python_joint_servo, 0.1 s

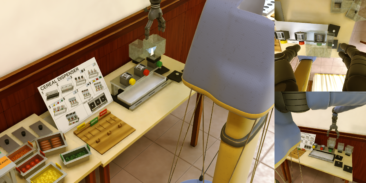R joints 100 52 -114 109 -73 1 -123, 703 -354 390, -1 0 -100, -3 -100 0, 129, tips 0 -76 176, 15 75 178, -15 75 178. Torso joints 946. Base. Camera -559 1402 1522, 50 -62 -60, -78 -63 1
arm.servo_j([1.744, 0.915, -1.994, 1.898, -1.273, 0.016, -2.150])
arm.gripper.move(0.129)
arm.move_thumb(0.000, -0.076, 0.176)
arm.move_index(0.015, 0.075, 0.178)
arm.move_middle(-0.015, 0.075, 0.178)
torso.move(0.946)
base.move(0.000, 0.000, 0.000)

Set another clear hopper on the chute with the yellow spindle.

arm.servo_j([1.779, 0.898, -2.021, 1.835, -1.271, 0.060, -2.196])
arm.gripper.move(0.130)
arm.move_thumb(0.000, -0.077, 0.176)
